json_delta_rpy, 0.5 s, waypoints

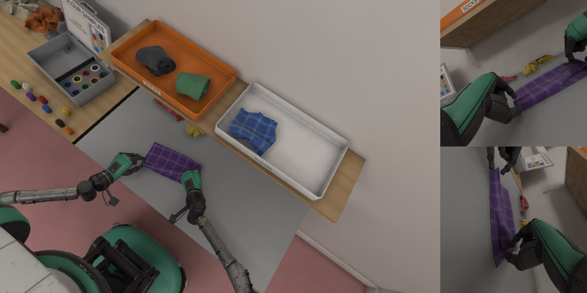R 540 -22 29, 51 1 -86, 33 92 21, 8, tips 15 31 124, 15 63 125, 7 44 71, -10 40 62, -21 39 57. L 455 186 32, 59 -18 -79, -80 -10 -59, 8, tips 15 -30 124, 15 -63 125, 7 -44 70, -10 -40 64, -21 -40 58. Base. Camera 322 -179 978, 38 15 -91, 58 -81 11

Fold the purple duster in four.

{"right": {"position": {"x": -3.2, "y": 0.1, "z": 0.7}, "rotation": {"roll": -1.0, "pitch": 1.5, "yaw": 0.0}, "grip": 0.00, "thumb": {"thumb_x": 1.2, "thumb_y": 9.7, "thumb_z": -2.0}, "index": {"index_x": 1.5, "index_y": -5.5, "index_z": -1.7}, "middle": {"middle_x": 0.1, "middle_y": -0.2, "middle_z": 0.0}, "ring": {"ring_x": 0.0, "ring_y": -0.1, "ring_z": 0.9}, "little": {"little_x": 0.8, "little_y": 0.1, "little_z": -0.2}}, "left": {"position": {"x": -2.0, "y": -0.4, "z": 0.1}, "rotation": {"roll": -0.6, "pitch": 4.5, "yaw": -0.6}, "grip": 0.12, "thumb": {"thumb_x": 0.0, "thumb_y": 3.0, "thumb_z": 0.0}, "index": {"index_x": 0.0, "index_y": -2.0, "index_z": 0.0}, "middle": {"middle_x": 0.0, "middle_y": 0.4, "middle_z": 3.3}, "ring": {"ring_x": -0.1, "ring_y": -0.1, "ring_z": 1.2}, "little": {"little_x": 0.4, "little_y": 0.0, "little_z": 0.5}}, "base": {"forward": 0.0, "left": -0.1, "turn_left": 0.0}}
